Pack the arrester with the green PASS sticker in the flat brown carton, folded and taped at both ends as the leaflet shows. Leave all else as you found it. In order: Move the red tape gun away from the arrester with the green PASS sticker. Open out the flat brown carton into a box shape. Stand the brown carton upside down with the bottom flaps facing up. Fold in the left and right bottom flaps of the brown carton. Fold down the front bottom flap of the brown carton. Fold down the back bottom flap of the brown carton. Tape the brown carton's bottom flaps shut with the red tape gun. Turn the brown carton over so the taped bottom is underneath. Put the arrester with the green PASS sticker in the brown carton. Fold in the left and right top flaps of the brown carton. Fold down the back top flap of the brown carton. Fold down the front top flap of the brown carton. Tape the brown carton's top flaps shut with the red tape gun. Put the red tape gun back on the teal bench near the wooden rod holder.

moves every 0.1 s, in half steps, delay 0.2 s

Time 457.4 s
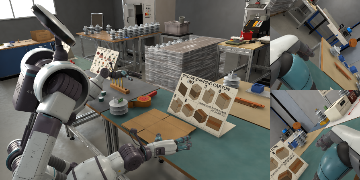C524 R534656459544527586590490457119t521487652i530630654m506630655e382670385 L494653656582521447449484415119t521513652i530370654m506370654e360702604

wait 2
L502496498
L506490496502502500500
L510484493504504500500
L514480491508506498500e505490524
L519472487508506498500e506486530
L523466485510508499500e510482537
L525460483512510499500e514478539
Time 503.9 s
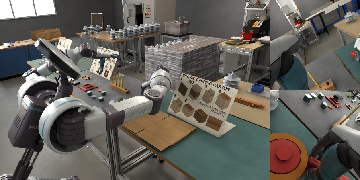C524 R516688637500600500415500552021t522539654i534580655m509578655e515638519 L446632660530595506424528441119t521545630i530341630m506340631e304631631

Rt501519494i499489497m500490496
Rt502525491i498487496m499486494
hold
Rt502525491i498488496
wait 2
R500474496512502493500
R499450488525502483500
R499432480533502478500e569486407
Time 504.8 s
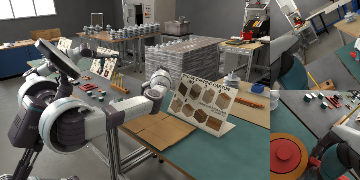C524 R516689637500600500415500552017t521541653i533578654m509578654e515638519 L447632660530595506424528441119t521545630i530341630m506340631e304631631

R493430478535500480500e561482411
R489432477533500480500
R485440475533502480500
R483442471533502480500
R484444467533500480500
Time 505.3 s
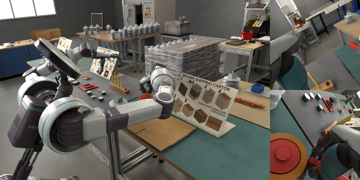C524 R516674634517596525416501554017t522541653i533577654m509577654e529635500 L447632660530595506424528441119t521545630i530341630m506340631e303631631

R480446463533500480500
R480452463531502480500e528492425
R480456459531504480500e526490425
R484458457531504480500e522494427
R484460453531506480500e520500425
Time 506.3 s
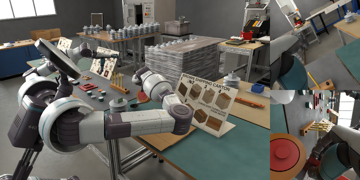C524 R508649615552553567421500561016t523541653i533578654m508576653e543637459 L447632660530595506424528441119t521545630i530341630m506340631e303631631

R489476443527512475500t500525491m500490497
R505472438527514475500
R521468433525514475500
R532468430525516475500
R538466430523518475500
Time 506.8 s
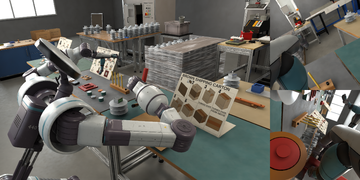C524 R506643603565527571426500567017t523541653i533578654m509576654e542649449 L447632660530595506424528441119t521545630i530341630m506340631e303631631

R533472436521518475500e489538437
R520482459515512483500t498525491e492522462
R507494482e495512486
Re498504500
hold
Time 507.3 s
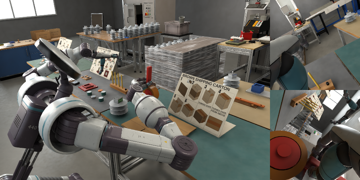C524 R514635587576501565435500576017t523541653i533578654m509577654e539658434 L447632660530595506424528441119t521545630i530341630m506340631e303631631

hold
B499499500
R500498500500500498500 B497496500
B494492500
B491487500
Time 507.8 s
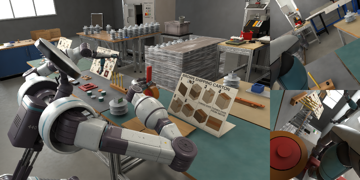C524 R514635586576500564436500576017t523541653i533578654m509577655e539659433 L447633660530595506424528441119t521545630i530341630m506340631e303631630

B488482500
B485477500
B482473500
B480470501
B478467501
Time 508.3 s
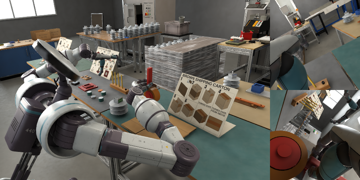C524 R515635578576500564436500576017t523541653i533578654m509577655e539659425 L447633652530595506424528441119t521545630i530341630m506340631e304631622

B476465501
B474463500
Rt498525491i499488497m499488495 B473461500
B473459500
B472458501
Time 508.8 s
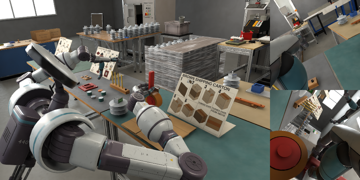C524 R516635558576500565435500576017t523541653i533578654m509577655e541659406 L448633632530595506425528440119t521545630i530341630m506340631e305631602

B472459501
B472460501
B473461500
B474462500
B476464500
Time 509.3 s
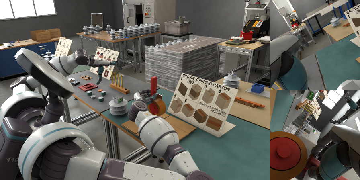C524 R518635534576500565435500576016t523541653i534578655m509577655e543659381 L450632607530595506425528440119t521545630i530341630m506340631e307631577

B478467500
B480470500
B482473501
B485477501
B488482500
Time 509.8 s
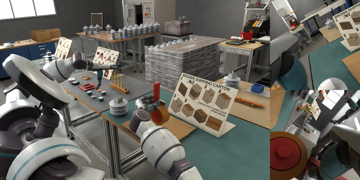C524 R519635512576500565435500576016t523541653i534578655m509577655e544659360 L451632586530595506425528440119t521545630i530341630m506340631e308631556

Rt497524491 B491487500
B494491500
hold
hold
hold
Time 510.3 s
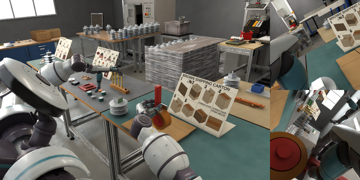C524 R520635502576500565435500576016t522541653i534578655m509577655e545659350 L452632576530595507425528440119t521545630i530341630m506340631e309631546

hold
hold
hold
R535498476500512500500 L510506503500500502500t500497502i500502503m500503503
R570500454498524500500 L522512507500498504500t500493505i500506506m500506506
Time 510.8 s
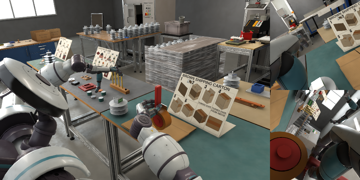C524 R520635503576500565435500576016t522541653i534578655m509577655e545659350 L452632576530595506425528440119t521545630i530341630m506340631e309631546

R593502439496532498500 L530516508498498506500t500491509i500509509m500509509
R593502437498532498500e497490450 L530516506498498506500t500489509i500511509m500510509
R591502437498532498500e496488452 L528516507500498506500t500489509i500511509m500511509
R589500438498532498500e496490458 L526516507500498506500t500491506i500511508m500511508
R589500438496534500500e496494466 L526514507500498506500t500494504i500511508m500511508
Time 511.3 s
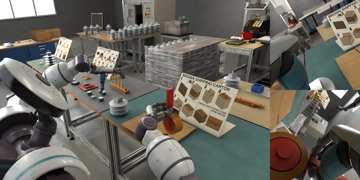C524 R536635491587500550450501587016t522541653i534578655m509577655e545659341 L457635577527596505424524439119t521535639i530350639m506349641e317636549

R593500441498534500500e496492468 L528516509500498506500t500496502i500511507m500511507
R593500439498532498500e496488466 L530514508500498506500t500497501i500511506m500511505
R591502439498532498500 L528516507500498506500t500497502i500511505m500511503
R591502439496534500500 L528516507500498506500t500494503i500511503m500511502
R587502446498534502500 L528514507500498506500t500492505i500509501m500510501
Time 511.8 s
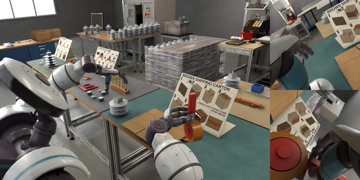C524 R560636475597500525475503597016t522541653i534578655m509577655e543656331 L463639579522597505424520438119t521524646i530367652m506367653e327641552

R566506469497532510500 L526516509500496506500t500490505m500506500
R538512496499532518500e513502555 L526516507500498506500t500490504i500504500m500505500
R521516511501532524500 L528516509500498506500t500489502i500504500m500504500
R517518511503532526500 L528516509498498506500t500489501
R518522505505532526500 L528516507498498506500t500497501i500503500
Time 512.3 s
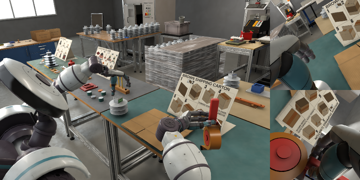C524 R579638463600506497502504600016t522541653i534578655m509577655e544656332 L470643581517599504425516436112t521512652i530380654m506380654e338645555

R518524499505532526500 L526514507500498506500t500488502i500510501m500506500
R520522493507528526500 L526514507500498506500t500499499i501500500m500501500
R525516489509526528500 L526516507500498506500t500502499i500497500
R531514482512524531500 L526518505500498504500t500504498
R537512476514522533500 L526518507500498504500t500498500i500502500m500501500
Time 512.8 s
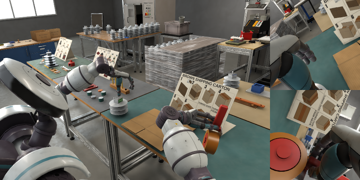C524 R584645463592528472528504596016t522541653i534578655m509577655e545659347 L477647583511599503425510435089t521497655i530389655m506386654e348647556

R538514470514520533500 L526518507500498504500t501487502i500510501m500505500
R536516468516518533500e498500492 L526516507500498506500t500500499i500499500m500499500
R532520466516518531500 L524518505500498506500t500503499
R530522463518518531500 L522520505500498504500
R524528463518518531500 L520526505500498504500
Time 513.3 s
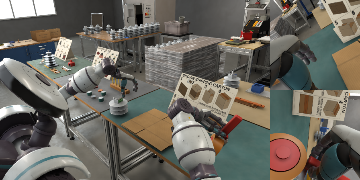C524 R592650456574555462544503590016t522541653i534578655m509577655e545661350 L483652585506600502426506433086t522495655i530390656m506387654e356649557

R522532463521518529500 L516528505
R526536465522514531500 L514528505500500502500
R528542465522508533500 L512526505500500502500
R530546467524506533500 L514526503500498502500e510502501
R525552471524504531500 L512528503500498502500
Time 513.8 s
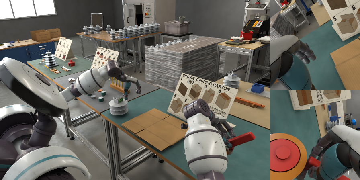C524 R598659447551578464556502583016t522541653i534578655m509577655e543665345 L488658586503600502426503433096t521500653i530384655m506384654e362651556

R523554475524504531500e484526459 L508530502
R519556477524504531500 L502530502
R515560479526504531500 L498532500
R513562481526504531500 L498532500
R509564482526504531500 L500532500
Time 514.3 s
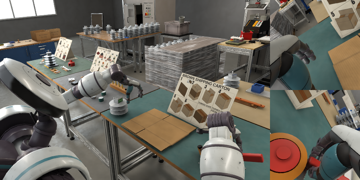C524 R603673441525595481560501580016t522541653i534578655m509577655e539671335 L490666587502600501427502432096t521500653i530384655m506384654e363653556

R507562484525504527500 L502530500
R503542490515504519500 L500520500
hold
hold
hold
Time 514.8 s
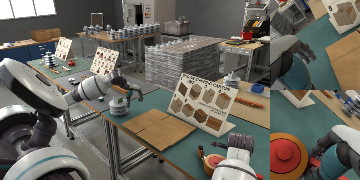C524 R604688438501600501563498578016t521541653i534577655m509577655e533680328 L490673587502600501427502432096t521500653i530384655m506384654e361656555

hold
R500500500t500512496i499494498m500493497
R500498500t501500500i500499500m500499500
R500494500t500499500i500501500m500501500
R500484500
R498448502t499500500i500501500m500501500
